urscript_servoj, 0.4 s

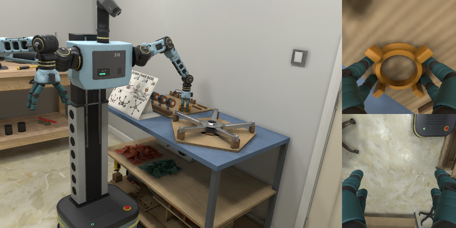R joints 56 104 -41 126 106 -98 -64, 323 -400 1060, 0 0 -100, 0 100 0, 112, tips 19 -66 131, 19 66 131, -19 66 131, -19 -66 131. L joints 53 117 -121 77 -41 37 60, 34 690 787, 0 1 -100, -64 77 0, 76, tips 19 46 131, 19 -47 131, -19 -47 131, -19 46 131. Torso joints 697. Base. Camera 1395 -821 1398, -67 68 -31, 69 72 7
servoj([0.9840, 1.8210, -0.7229, 2.1906, 1.8456, -1.7119, -1.1224]) # right
rq_move(0) # right
set_thumb([0.019, -0.066, 0.131]) # right
set_index([0.019, 0.066, 0.131]) # right
set_middle([-0.019, 0.066, 0.131]) # right
set_ring([-0.019, -0.066, 0.131]) # right
servoj([0.9173, 2.0382, -2.1072, 1.3483, -0.7190, 0.6527, 1.0496]) # left
rq_move(82) # left
set_thumb([0.019, 0.046, 0.131]) # left
set_index([0.019, -0.047, 0.131]) # left
set_middle([-0.019, -0.047, 0.131]) # left
set_ring([-0.019, 0.046, 0.131]) # left
set_torso([0.697])
set_base([0.000, 0.000, 0.0000])

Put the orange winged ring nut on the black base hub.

servoj([0.9848, 1.8213, -0.7218, 2.1900, 1.8467, -1.7134, -1.1229]) # right
servoj([0.8760, 2.1004, -2.0290, 1.3964, -0.7605, 0.6909, 1.0773]) # left
rq_move(117) # left
set_thumb([0.019, 0.039, 0.131]) # left
set_index([0.019, -0.035, 0.131]) # left
set_middle([-0.019, -0.035, 0.131]) # left
set_ring([-0.019, 0.037, 0.131]) # left
set_base([0.000, 0.000, -0.0001])
